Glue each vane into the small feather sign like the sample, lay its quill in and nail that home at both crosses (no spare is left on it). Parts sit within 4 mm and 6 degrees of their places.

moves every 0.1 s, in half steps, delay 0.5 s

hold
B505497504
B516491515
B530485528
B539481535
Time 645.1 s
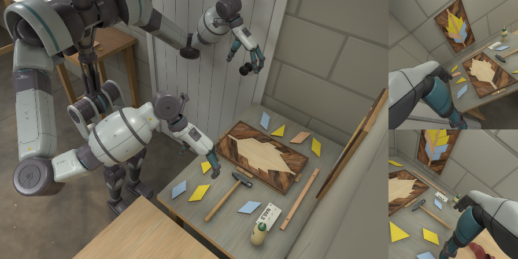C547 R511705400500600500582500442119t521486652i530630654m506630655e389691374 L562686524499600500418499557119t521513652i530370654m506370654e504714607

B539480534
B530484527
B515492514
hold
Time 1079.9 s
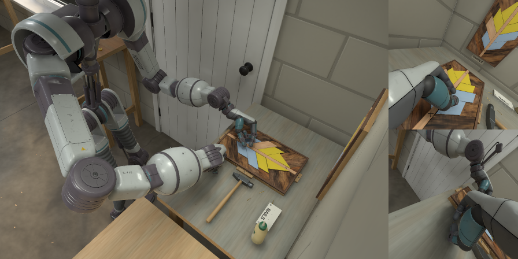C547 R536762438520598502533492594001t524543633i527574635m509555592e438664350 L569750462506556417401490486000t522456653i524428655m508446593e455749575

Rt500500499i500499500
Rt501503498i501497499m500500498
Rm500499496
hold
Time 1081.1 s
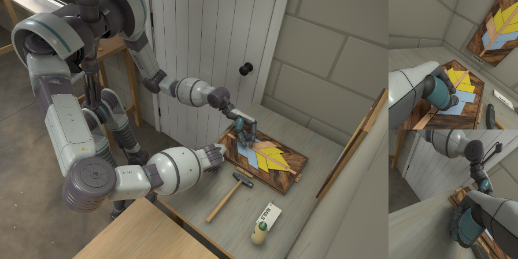C547 R536762438520598502533492594000t524550633i528566635m509554586e438664350 L569750462506556417401490486000t522456653i524428655m508446593e455749575

R499496498
R500492500
R500486500
R500482500
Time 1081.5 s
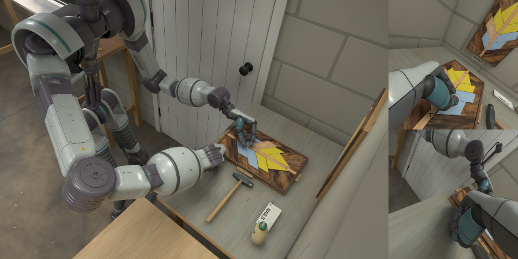C547 R536762438520598502533492594000t524550633i528566635m509555581e438664350 L569750462506556417401490486000t522456653i524428655m508446593e455749575

R500484500t500502499i500498499
R500490500i500499500m500500502
Rt500501500m500500503
Rt500501499
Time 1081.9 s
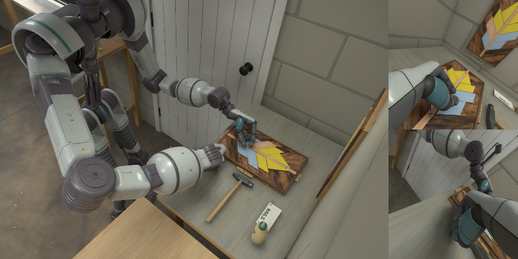C547 R536761438520598501533492594000t524550633i528566635m509555581e437663350 L569750462506556417401490486000t522456653i524428655m508446593e455749575

Rt500502499i500498499
hold
R498502501502504506500t500500499i500500499m500500502
R496504501505508511500t500496500i499505500m500500503
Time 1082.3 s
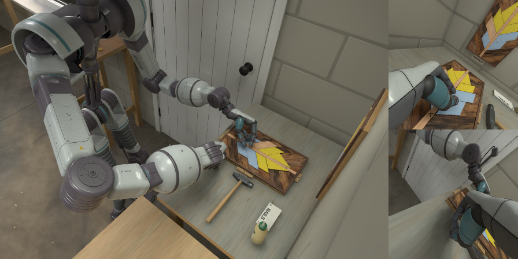C547 R537758437520598501533492594000t524550633i528566635m509555582e437662349 L569750462506556417401490486000t522456653i524428655m508446593e455749575

R494506502509510516500t500493500i499508500m500497506
R492506500510512518500m500498505
R494506500508510514500m500499504
R496504501507508508500m500502503e502500501
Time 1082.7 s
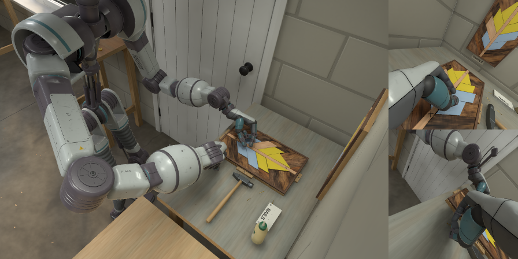C547 R536758438519598502534492594000t524549633i528566635m509555584e437662349 L569750462506556417401490486000t522456653i524428655m508446593e455749575

R498502501504504505500m500501502
R500500500
R500508500
R500514500
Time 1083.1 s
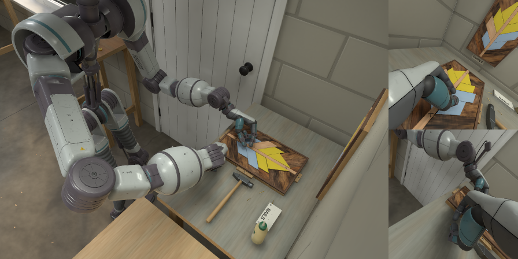C547 R534759438507599507542491590000t524543633i527574635m509553591e437664350 L569750462506556417401490486000t522456653i524428655m508446593e455749575

R500516500
R500514500
hold
hold
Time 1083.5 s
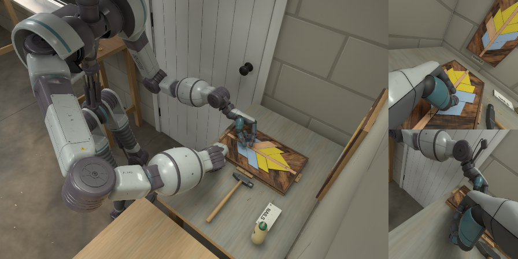C547 R534760438505600508544490589001t524542633i527574635m509554592e438664350 L569750462506556417401490486000t522456653i524428655m508446593e455749575

hold
R499504502t501499501
hold
R496504501 L500500500
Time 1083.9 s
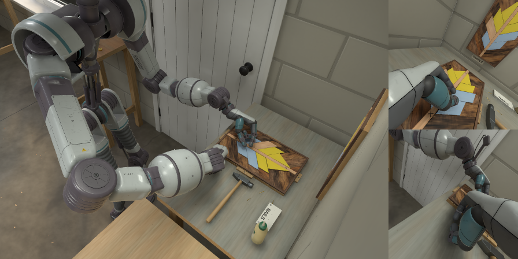C547 R534762438505600508544490589001t524542632i527574635m509554592e438665350 L569750462506556417401490486000t522456653i524428655m508446593e455749575

hold
Rt501499502
hold
Rt501500501i500499500
Rt500504500i500496500
hold
Ri500495500
Rt501503501i501495501
hold
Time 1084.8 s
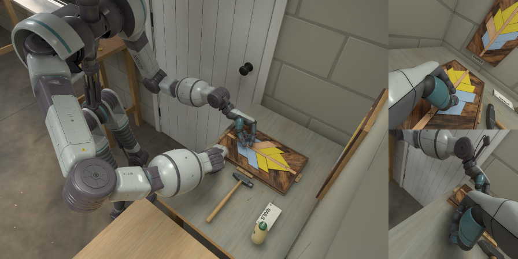C547 R534762438505600508544490589001t524543633i527574635m509554592e438665350 L569750462506556417401490486000t522456653i524428655m508446593e455749575

Rt500503500i500497500
R500504500t500504500
Rt500501499i500498499
Rt501502498i501496498m500500496
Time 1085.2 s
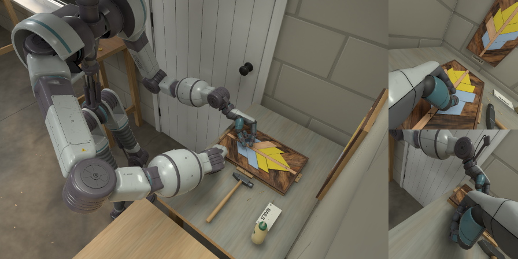C547 R534762438505600508544490589000t524547633i527568635m509554592e438665350 L569750462506556417401490486000t522456653i524428655m508446593e455749575

hold
Rm500500496
Rm500500496
Rm500500496
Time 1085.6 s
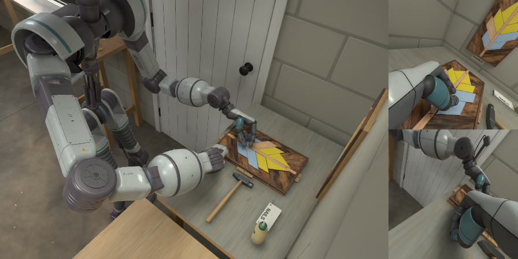C547 R534762438505600508544490589000t524549633i528567635m509554592e438665350 L569750462506556417401490486000t522456653i524428655m508446593e455749575

Rt500502500m500500496
Rm500500496
hold
Rm500501498
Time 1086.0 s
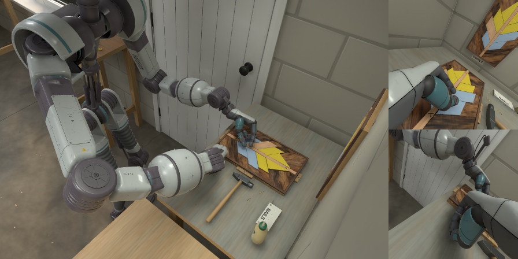C547 R534762438505600508544490589000t525549632i528566635m509554587e438666350 L569750462506555417401490486000t522456653i524428655m508446593e455749575

R500500500
R500496500
R500490500
R500486500
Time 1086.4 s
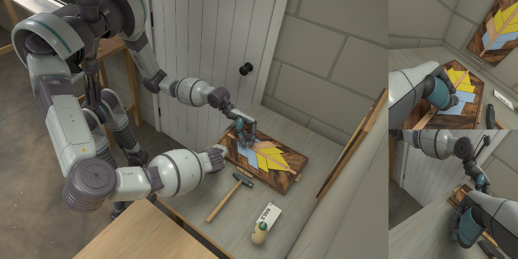C547 R534762438505600508544490589000t525549632i528566635m509554582e438665350 L569750462506556417401490486000t522456653i524428655m508446593e455749575

R500484500
R498482501
R500482500
R499482498
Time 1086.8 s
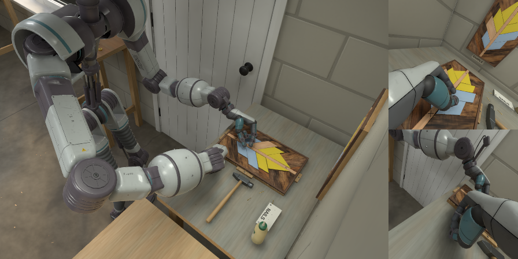C547 R534761438505600508544490589000t525549632i528566635m509555581e438665350 L569750462506556417401490486000t522456653i524428655m508446593e455749575

hold
R500496500
hold
hold
